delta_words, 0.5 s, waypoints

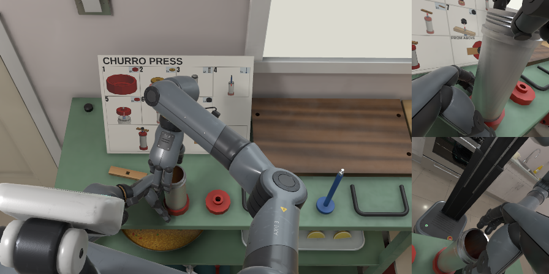R -81 1049 583, 0 100 0, -39 0 -92, 68, tips 17 4 124, 27 89 125, 6 89 125, -13 40 66. L -87 1199 582, 69 69 -19, -25 -1 -97, 93, tips 17 8 123, 29 -101 124, 6 -101 125, -13 -40 67. Base. Camera 1223, 0 84 55, 100 0 0

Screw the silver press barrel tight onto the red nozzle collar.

R right 0 open 1t500499500i500500500m500500500r500500499 L down 2 away 1t500500500i500500500m500500500r500499500 B500500500
